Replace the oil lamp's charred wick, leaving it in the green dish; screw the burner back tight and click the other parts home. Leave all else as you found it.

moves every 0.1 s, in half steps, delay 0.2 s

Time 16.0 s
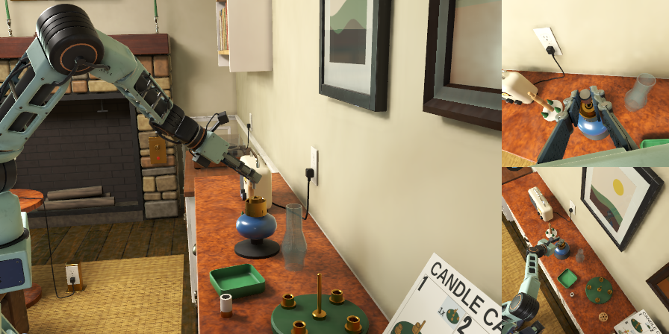C513 R494577555569562538548500412023e422490456

R452562450500514500500e517528477
R453580453500516500500e534544487
R457588459499516502500e547554499
R463594466497516501500e556566508
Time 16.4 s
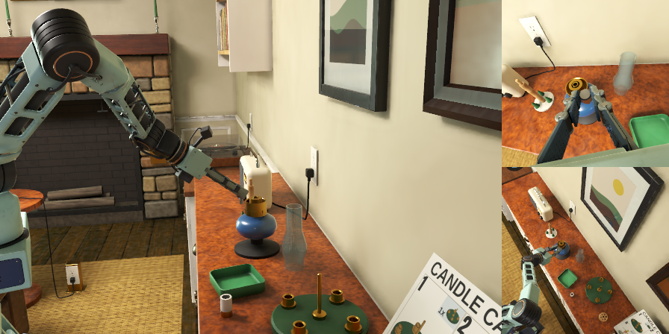C513 R485589544572561532540501408023e425495451

R469596471497514501500
R479594479500512500500
R486584487500510500500
R494562495
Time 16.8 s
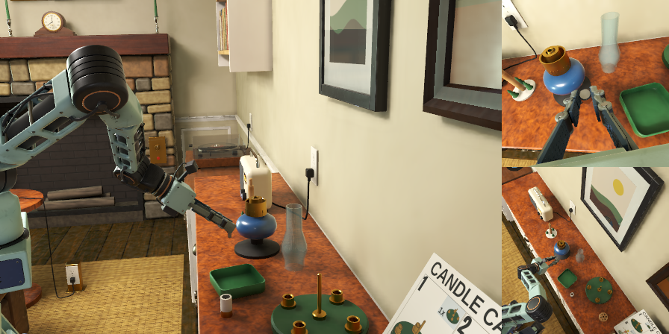C513 R478610538575562524530500405023e437512453

R496540498
R499518497
R501506498
hold
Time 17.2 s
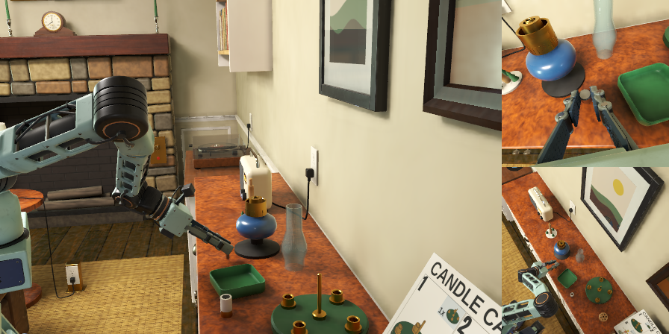C513 R477620537576562522528500404023e442521456

hold
hold
R500504500
R500508500
R500510500
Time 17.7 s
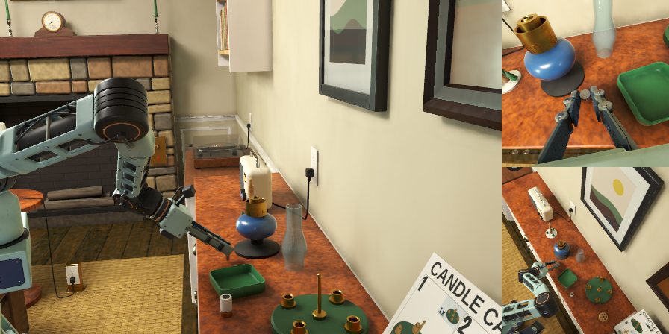C513 R477620537575562522528500404023e442521456

R499510502
R499512502
R500512500
R500500500
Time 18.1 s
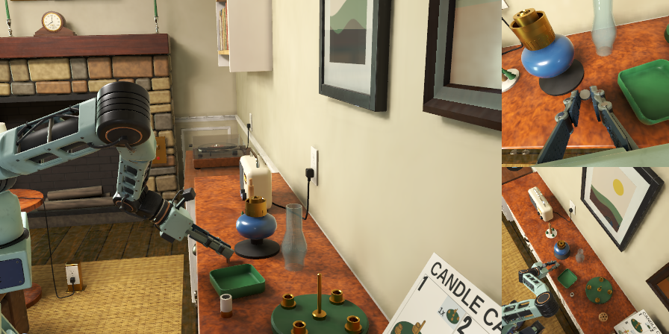C513 R477622537576562522528500404023e443523457

hold
hold
hold
hold
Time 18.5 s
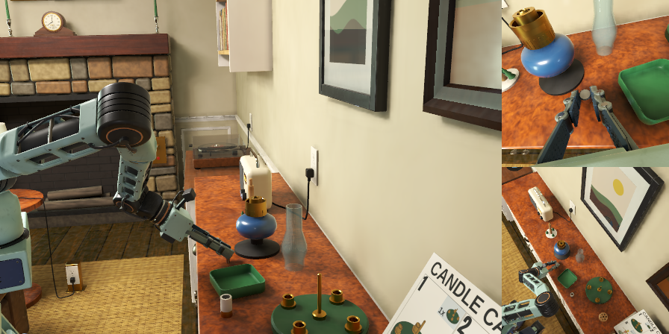C513 R477622537576562522528500404022e443523457

hold
R500500500500500500518
hold
hold
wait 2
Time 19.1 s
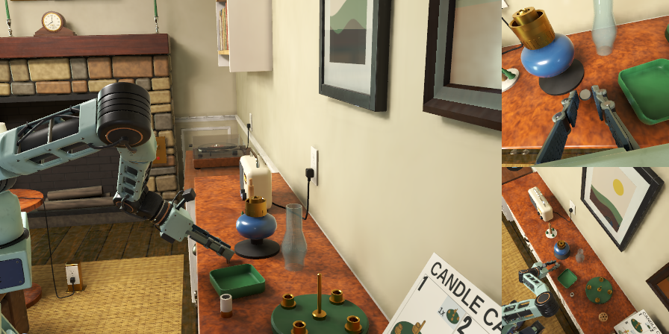C513 R477622537576562522528500404041e443523457

R495490498
R491478496
R494470499501492498500
R502464505502480496539
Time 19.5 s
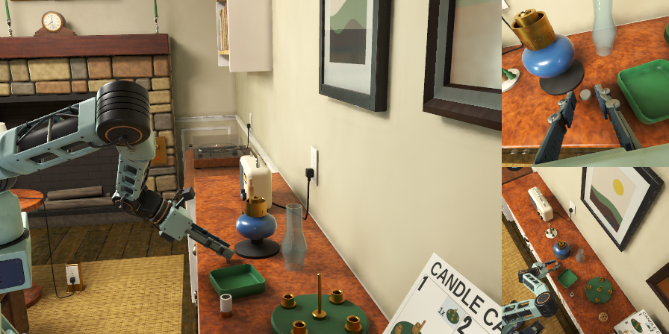C513 R476620537575562522528500404041e442521456

R508456512502460495500
R509448519500440496500
R512452523497434501500
R517464525496438509500
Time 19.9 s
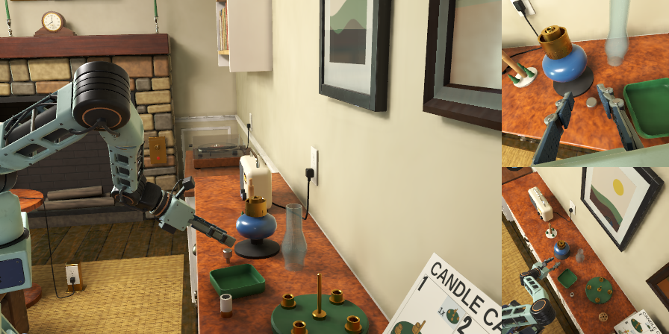C513 R477609540566559547559499419069e432510444

R524470524498444519500
R528466521497454527500
R525456518491462535500
R520446518483468538500e486426614
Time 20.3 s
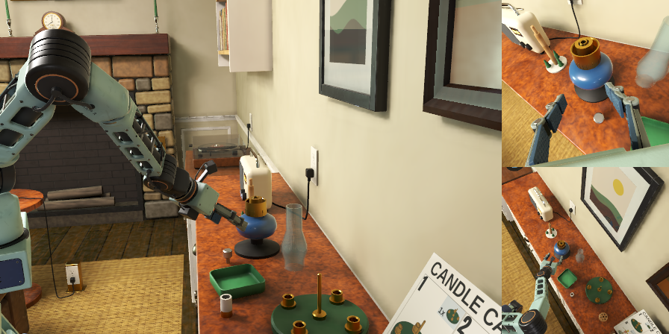C513 R482603545538567564583506444080e423498442

R519440515472480538500e489438633
R522442514458490534500e495458643
R531448523450502528500
R543460532446512522500
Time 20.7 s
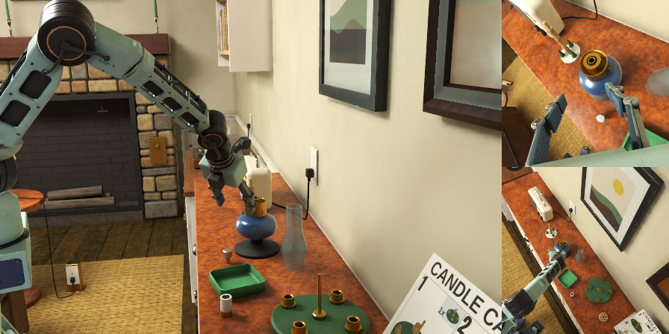C513 R486591548506585552587521456080e420485469

R548472539445520515500
R549484542445524506500
R536490536456522500500
R521494527470518498500
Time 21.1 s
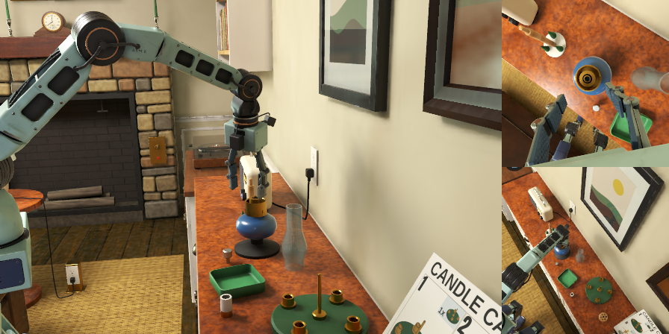C513 R496584555498599514579510439080e426492499

R509498513485510495500
hold
hold
R500502500500500500500
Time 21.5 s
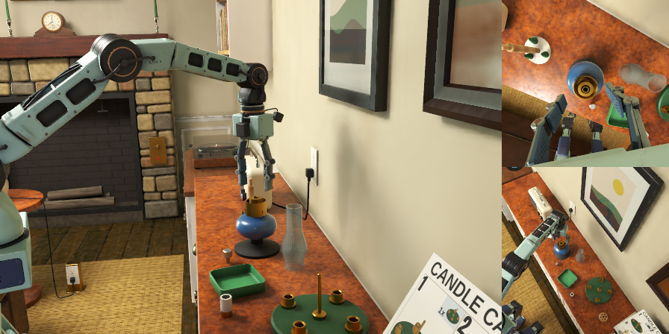C513 R499584559500600500574500432080e427498509

hold
hold
R500508500
R501520498501500503500
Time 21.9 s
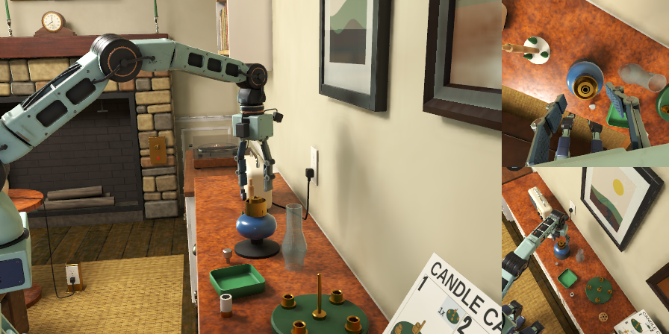C513 R499584559500600500573500432080e427498509

R501538498
R501554498499500502500
R498554499499500502500
R500544500
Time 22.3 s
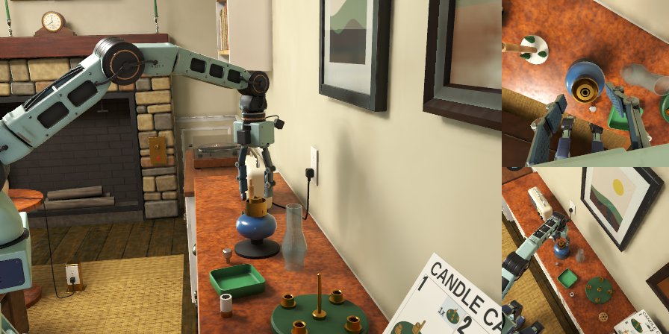C513 R499592558498600500573501432080e429501510

R501530498
R500522500
R500512500500500500500
R500504500
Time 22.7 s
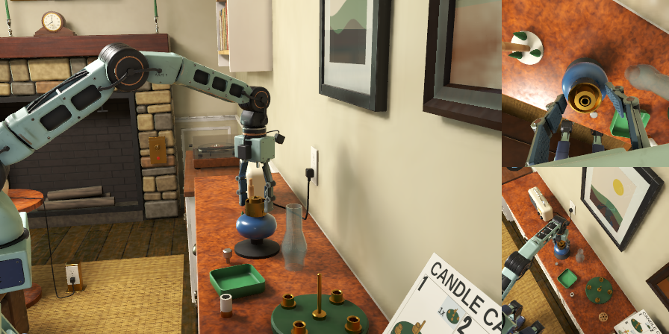C513 R499599558498600500573501432080e431503510

R500500500500500500466
hold
hold
hold
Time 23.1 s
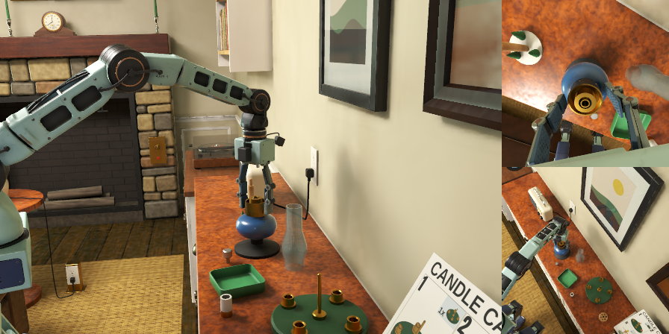C513 R498600558498600500573501432069e431504510

hold
hold
hold
hold
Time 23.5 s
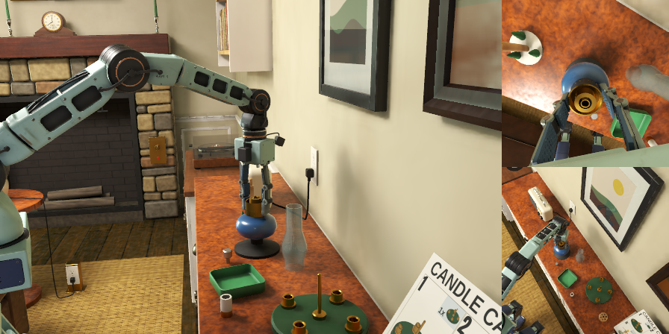C513 R498600558498600500573501432058e431504510

R500500500500450500500e509504484
R500500500500400500500
R500500500502384501500
R500500500501382503500
R500500500501382503500
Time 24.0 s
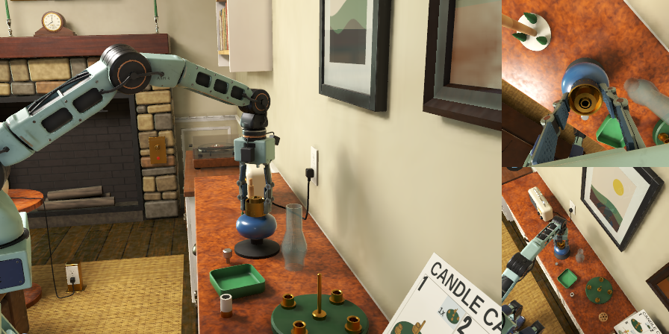C513 R499600558498600499597502474058e433505507

R500500500501382503500e515512476
R500502500501384503500
R500502500501384503500
R498502499499384502500e515516481
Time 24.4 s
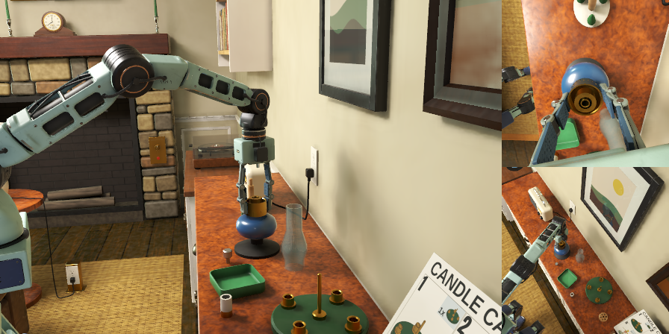C513 R499599558499600500580501559058e435506503

R498502499499382502500
R498502499498384504500
R498502499498382504500
R498502499499382502500
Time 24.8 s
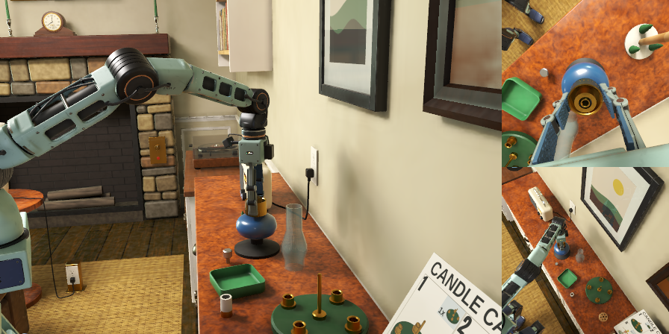C513 R499599558499600500504500600058e438509499

R498504499499384502500e514520484
R498504499499382502500
R498504499501382503500
R498504499501382503500
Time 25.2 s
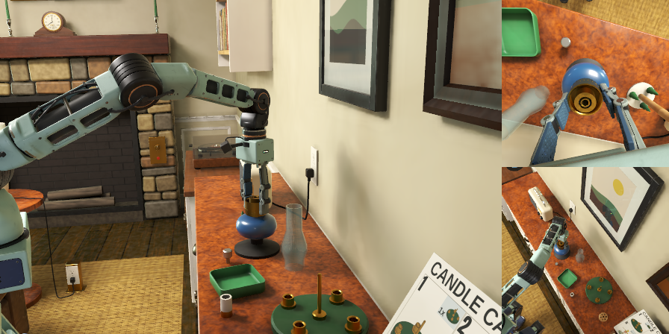C513 R499599558498600500425499566058e440512496

R498504499501384503500e513522486
R498504499501384503500
R498504499500382504500
R498504499498382504500
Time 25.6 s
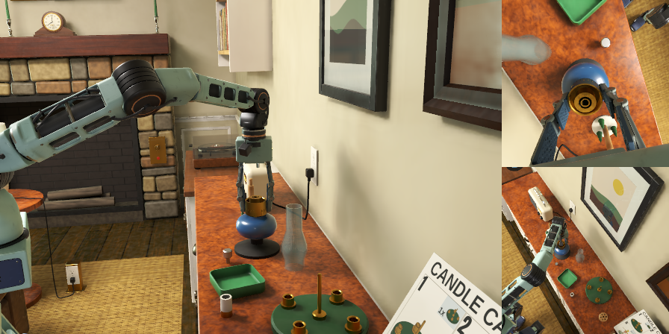C513 R499599558499600500402499482058e442516492

R498504499499382502500e512524492
R498504499499382502500
R498504499498384504500
R498506499498384504500
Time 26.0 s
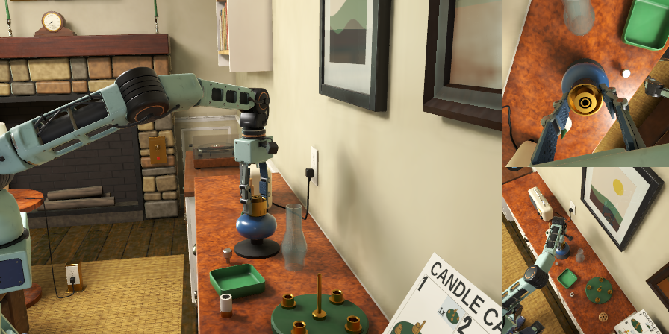C513 R499599558499600500453500412058e444519490

R498506499499382502500e509520495
R498506499499382502500
R498506499499390502511
R498506499499432502500
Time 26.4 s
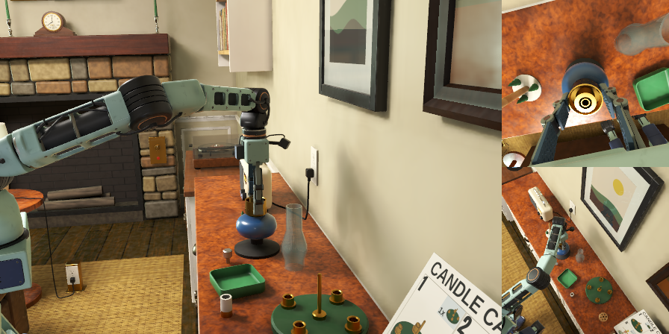C513 R499598558499600500539501408058e446523489

hold
hold
R499498502500508500500
R499498502500546500500e500500500
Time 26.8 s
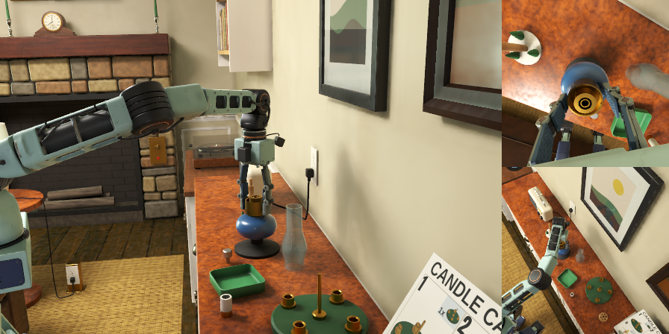C513 R499599558498600499573501431069e446524489

R500500500500588500500
R500500500498608499500
R502500501499610497500
R500500500499610497500e496488505
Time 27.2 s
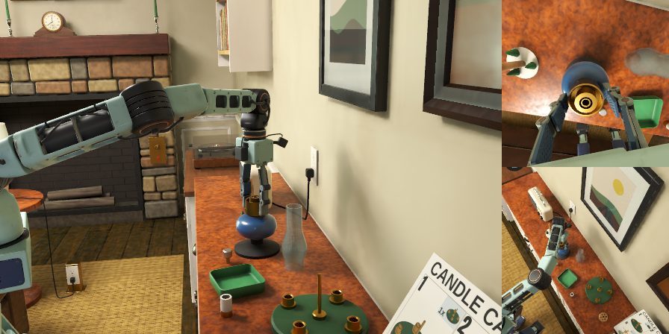C513 R499599558498600500536501407069e445522490

R501498498498610499500
R500500500500608500500
R500500500501610498500
R500500500498610499500e493488506
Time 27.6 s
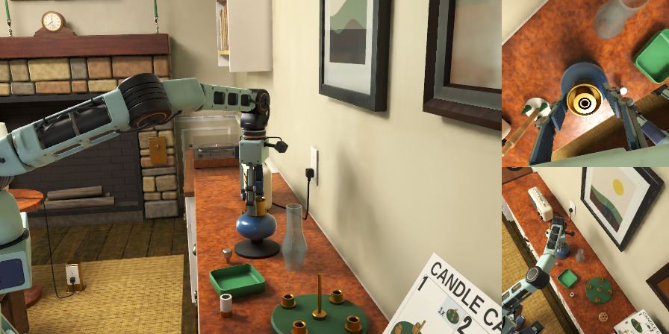C513 R499599558498600499454498411069e444519491

R500498500498608499500
R499500502498608499500
R500498500498610499500
R501500498500610500500e492488507
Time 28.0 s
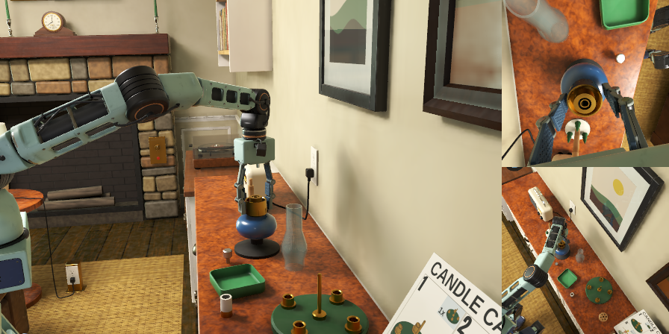C513 R499599558498600499403498474069e442515493

R502500501501608498500
R501500498499610497500
R500498500498610499500e492488512
R500500500500608500500
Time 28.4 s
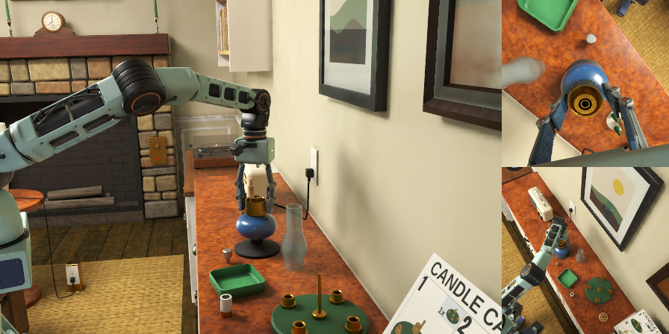C513 R499599558498600500416498555069e440512496

R500500500500608500500
R500498500498608499500
R499498502498610499500e492492514
R500500500499610497500
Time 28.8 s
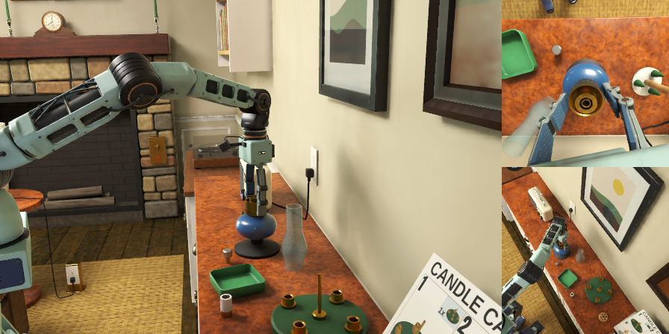C513 R498599558498600500484500599069e438509499

R501500498499608497500
R500498500500610500500
R500498500500610500500
R500498500499610497500e490490513
